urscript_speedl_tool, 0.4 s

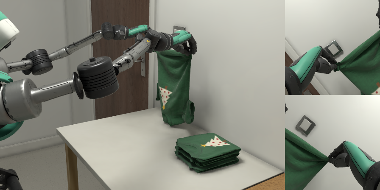R 180 230 1289, 55 70 45, 51 -71 48, 0, tips 15 41 125, 22 52 126, 4 49 125, -13 47 122, -28 49 109. L 54 234 1493, 66 71 23, -67 70 -24, 0, tips 15 -37 125, 21 -51 126, 7 -53 127, -12 -47 122, -28 -49 109. Base. Camera 593, 0 30 95, 100 -1 0

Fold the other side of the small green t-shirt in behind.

speedl(in_tool([0.007, -0.052, 0.002, 0.08, 0.01, 0.00]), a=5) # right
rq_move(255) # right
set_thumb([0.000, 0.000, 0.000]) # right
set_index([0.000, 0.000, 0.000]) # right
set_middle([0.000, 0.000, 0.000]) # right
set_ring([0.000, 0.000, 0.000]) # right
set_little([0.000, 0.000, 0.000]) # right
speedl(in_tool([0.007, 0.052, 0.001, -0.07, 0.00, -0.02]), a=5) # left
rq_move(255) # left
set_thumb([0.000, 0.000, 0.000]) # left
set_index([0.000, 0.000, 0.000]) # left
set_middle([0.000, 0.000, 0.000]) # left
set_ring([0.000, 0.000, 0.000]) # left
set_little([0.000, 0.000, 0.000]) # left
set_base([0.000, 0.000, 0.000])
